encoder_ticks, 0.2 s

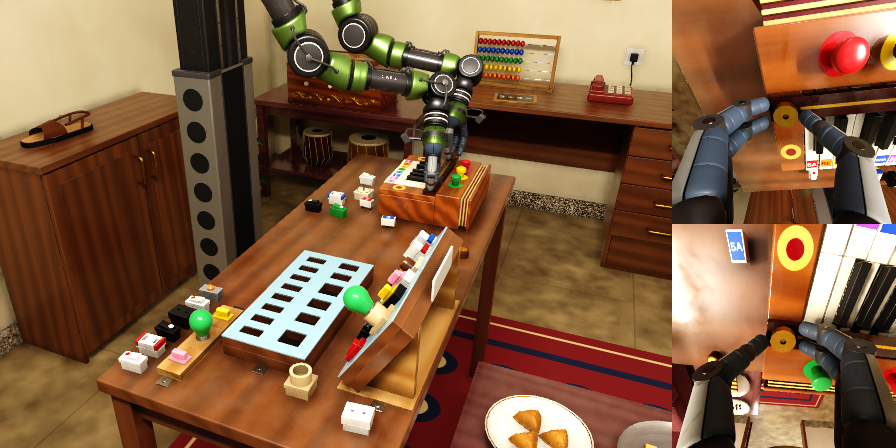R joints -27 21 59 -38 -92 -71, 545 -62 917, 0 1 -100, -18 98 1, 33, tips 0 -26 145, 12 25 146, -12 24 147. L joints 2 19 63 38 -94 72, 557 175 919, 0 1 -100, -25 -97 -1, 33, tips 0 26 145, 12 -24 147, -12 -24 146. Torso joints 832. Base. Camera 813 -1469 1511, -32 83 -45, 94 35 0
1746,2293,2714,1621,999,1238,33,0,-26,145,12,25,146,-12,24,147,2074,2265,2759,2475,980,2862,33,0,26,145,12,-24,147,-12,-24,146,832,0,0,2048

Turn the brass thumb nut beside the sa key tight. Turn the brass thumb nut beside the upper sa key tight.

1746,2203,2843,1600,1221,900,33,0,-26,145,12,24,146,-12,24,147,2073,2178,2880,2490,1207,3199,33,0,26,145,12,-24,147,-12,-23,146,832,0,0,2048
